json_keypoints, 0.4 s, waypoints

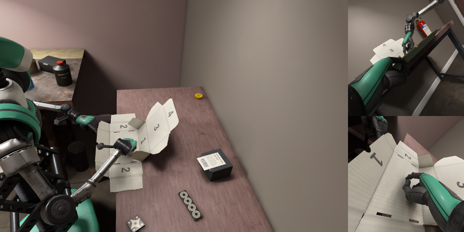R 439 -142 863, 5 9 -99, 48 87 10, 0, tips 33 78 94, 28 110 121, 5 40 64, -10 38 58, -22 37 55. L 337 82 842, 34 -52 -78, -44 64 -63, 0, tips 33 -78 94, 29 -106 123, 5 -40 64, -10 -38 59, -22 -37 55. Base. Camera 202 -972 1805, 40 67 -63, 88 -48 6
{"right": {"points": [434.0, -153.6, 982.8, 434.7, -151.2, 862.4, 444.2, -133.8, 864.4], "thumb": [32.6, 78.0, 94.3], "index": [27.9, 109.7, 120.9], "middle": [5.2, 40.1, 64.1], "ring": [-9.7, 37.5, 58.4], "little": [-22.0, 37.1, 54.6]}, "left": {"points": [296.1, 145.0, 935.3, 333.0, 88.8, 835.4, 341.9, 75.9, 847.9], "thumb": [32.9, -77.9, 94.0], "index": [29.0, -105.9, 123.0], "middle": [5.4, -40.2, 64.2], "ring": [-9.9, -37.6, 58.6], "little": [-22.2, -37.4, 54.8]}, "base": [0.0, 0.0, 0.000]}

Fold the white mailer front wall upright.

{"right": {"points": [434.6, -152.3, 969.5, 431.8, -156.4, 849.2, 441.3, -138.8, 850.0], "thumb": [33.3, 77.2, 94.4], "index": [25.9, 84.7, 125.9], "middle": [5.1, 40.3, 64.9], "ring": [-9.6, 37.7, 59.3], "little": [-21.5, 37.0, 55.3]}, "left": {"points": [350.5, 118.8, 1002.2, 366.5, 86.6, 887.3, 375.2, 70.3, 894.8], "thumb": [32.0, -78.0, 94.7], "index": [28.6, -110.2, 121.4], "middle": [5.5, -40.1, 65.4], "ring": [-10.0, -37.7, 58.5], "little": [-22.0, -37.4, 54.8]}, "base": [-0.4, 0.1, 0.000]}
